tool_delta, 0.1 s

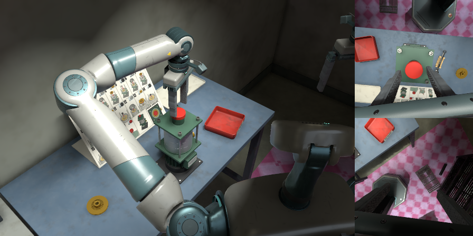R 541 668 855, -1 100 0, 99 1 14, 128. L 4 764 855, 0 100 0, -46 0 -89, 68. Base. Camera 1088, 0 69 72, 100 0 0

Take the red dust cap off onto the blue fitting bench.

R500507500499500500500 L498501504501500489500 B500500500
